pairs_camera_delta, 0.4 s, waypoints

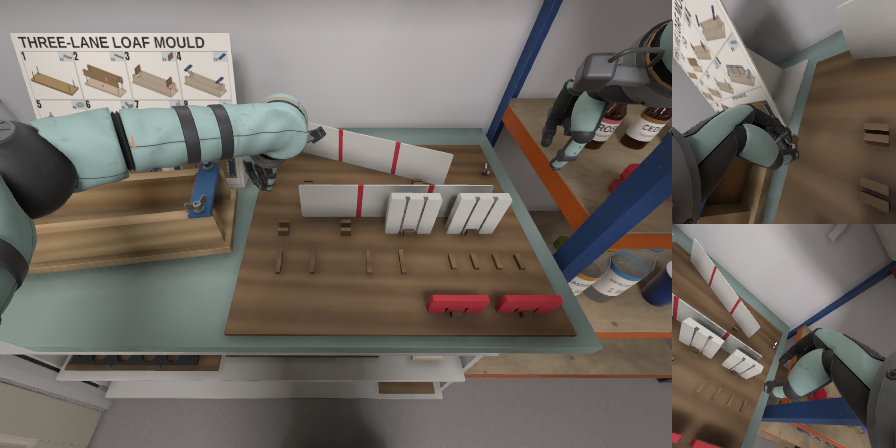R 260 -90 362, 0 65 76, 18 -75 64, 18, tips 13 18 105, 13 61 105, 6 36 62. L -145 -81 619, 1 65 76, 77 48 -41, 5, tips 13 -30 104, 20 -48 106, 6 -47 105. Base. Head 0 40. Camera 469, 0 -65 -76

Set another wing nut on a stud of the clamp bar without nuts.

R: position x=+0 y=+0 z=+0 grip=+1 thumb thumb_x=+0 thumb_y=+0 thumb_z=+0 index index_x=+0 index_y=+0 index_z=+0 middle middle_x=+0 middle_y=+0 middle_z=+0 | L: position x=-12 y=-38 z=-47 rotation rx=+0.0 ry=+0.5 rz=+0.6 grip=-5 thumb thumb_x=+2 thumb_y=-16 thumb_z=-7 index index_x=-2 index_y=+11 index_z=-4 middle middle_x=-1 middle_y=+7 middle_z=-3 | base forward=+0 left=+0 turn_left=+0.0 | head pan=-0.1 tilt=+0.0
